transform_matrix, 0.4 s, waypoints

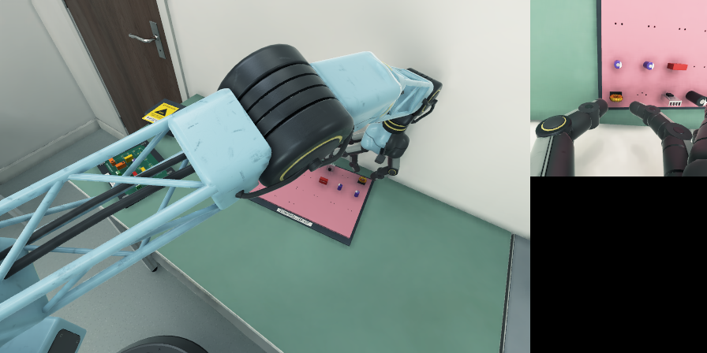R 672 -676 71, 4 9 -100, 43 90 10, 32, tips 0 -29 176, 30 124 157, 0 27 178, -30 124 157. Camera 96 -399 674, 66 4 -75, 7 -100 1
matrix: -0.904 0.426 0.043 0.672 0.428 0.900 0.085 -0.676 -0.003 0.096 -0.995 0.071; gripper: 0.032; thumb: 0.000 -0.029 0.176; index: 0.030 0.124 0.157; middle: 0.000 0.027 0.178; ring: -0.030 0.124 0.157

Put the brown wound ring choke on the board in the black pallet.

matrix: -0.904 0.426 0.043 0.672 0.428 0.900 0.086 -0.675 -0.002 0.096 -0.995 0.039; index: 0.030 0.124 0.158
